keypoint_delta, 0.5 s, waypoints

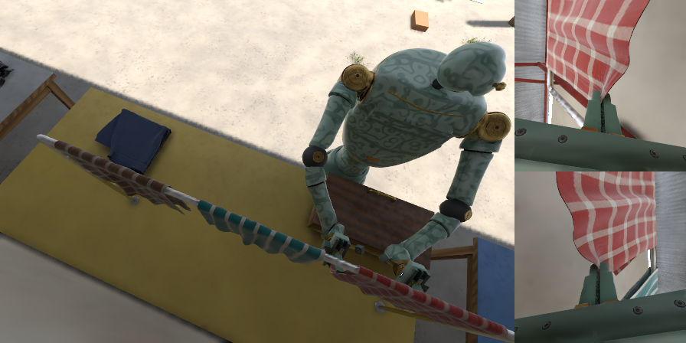R 285 727 3, -27 -71 -65, 26 -71 66, 2. L 509 712 -86, -27 -70 -66, -26 71 -66, 2. Base. Camera 1073, 6 92 40, 100 -6 0

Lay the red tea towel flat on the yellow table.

R550343635489551468487537465 L553363628489553468488539465 B500500500
